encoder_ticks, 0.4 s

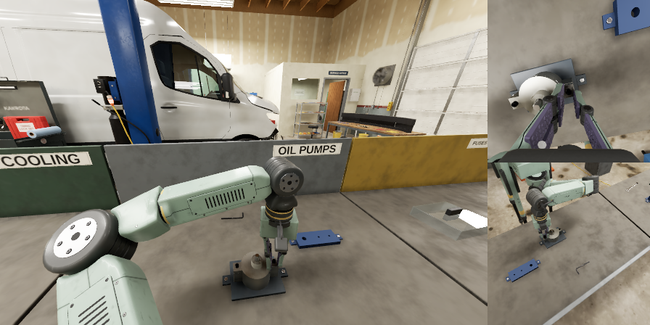R joints -41 107 65 123 62 101 108, 545 -153 71, 0 0 -100, -29 -96 0, 16. Torso joints 575. Base. Camera 248 -16 465, 92 -16 -35, -17 -98 0
1586,3263,2783,3443,2752,3196,3278,16,575,0,0,2048

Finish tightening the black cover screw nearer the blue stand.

1593,3296,2732,3395,2700,3238,3285,56,575,0,0,2048
